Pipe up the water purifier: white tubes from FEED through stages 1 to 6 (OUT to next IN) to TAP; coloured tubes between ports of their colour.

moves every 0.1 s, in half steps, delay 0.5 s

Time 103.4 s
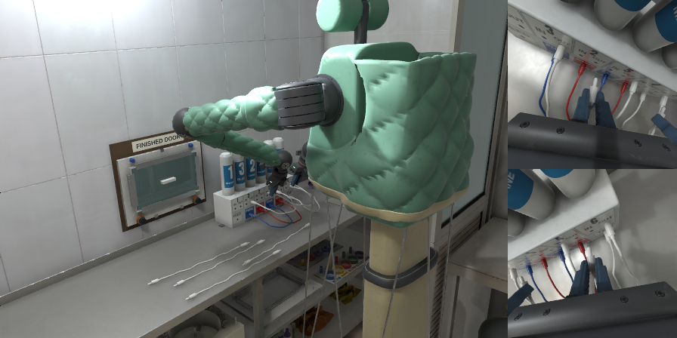C518 R539686749461590520576519562012e675582743 L514686724481590540564481575012e435575636

R499502494
hold
hold
hold
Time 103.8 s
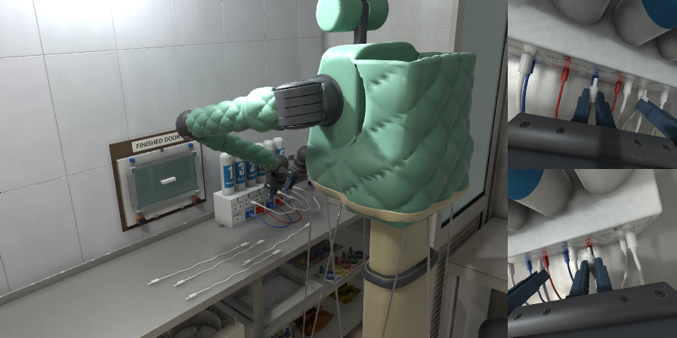C518 R533694749458589516570521568012e669586744 L514694731485590542570479568012e439580638

hold
hold
R501496498
R501496498 L500496496
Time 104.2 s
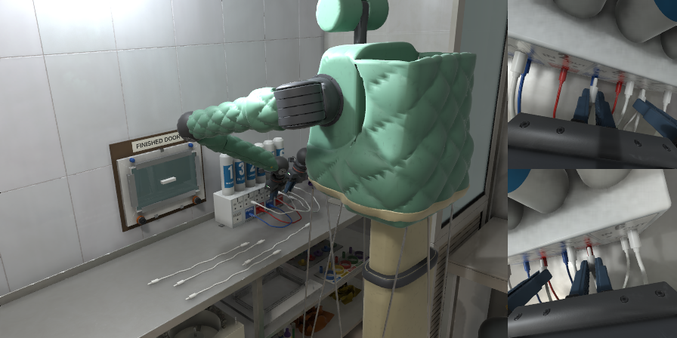C518 R533695749458589516570521568012e668587744 L515695731485589542570479568012e439580638

hold
hold
hold
hold
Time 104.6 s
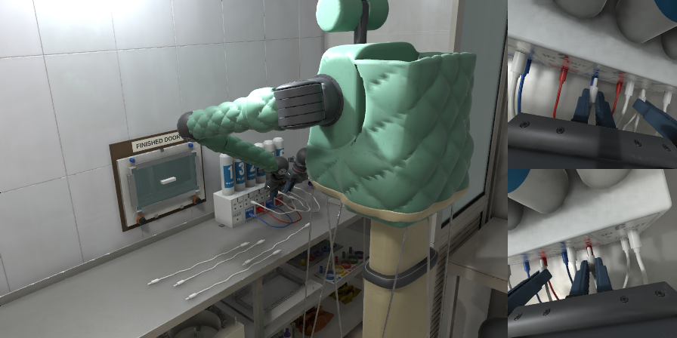C518 R533695749458589516570521568012e668587744 L515695731485589542570479568012e439580638

hold
R493496503 L493496503
R486496508 L487496509
R483496513e469498511 L482496514
R481496516 L479496518502500501500
R480494521503500502500 L479494518503500502500
R478492524505500503500 L476492520504498505500
